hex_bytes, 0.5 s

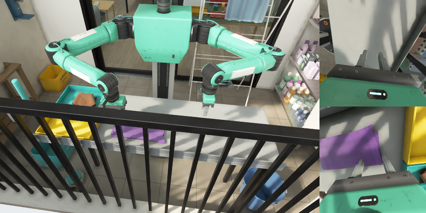R -201 769 701, 9 100 -2, -98 9 15, 56. L 219 697 677, 0 100 0, -8 0 -100, 35. Base. Camera 829, 1 71 71, 100 -1 0

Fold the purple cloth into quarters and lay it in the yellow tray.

7FC8088058028027DB7CF8107F380380080080AAE1800800800
